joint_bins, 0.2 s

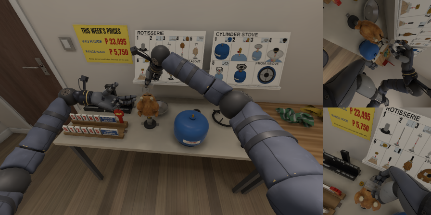R joints 83 16 -64 69 50 -77 69, 717 -38 334, 6 34 -94, 97 -25 -3, 17, tips 15 31 124, 24 63 126, 5 63 125, -10 43 55, -22 42 51. L joints 54 30 -36 74 124 -75 92, 587 61 378, -25 -86 44, -24 50 83, 96, tips 15 9 124, 24 -102 125, 6 -102 125, -10 -41 66, -21 -39 59. Torso joints 709. Base. Head -10 41. Camera 133 -15 669, 74 -13 -65, -17 -98 0

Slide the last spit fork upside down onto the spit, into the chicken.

127 126 128 120 129 134 120 5 128 128 128 128 128 128 128 128 128 128 128 128 128 128 128 128 128 128 128 128 128 128 255 128 128 128 128 128 128 128 128 128 128 128 128 128 128 128 128 128 128 128 128 128
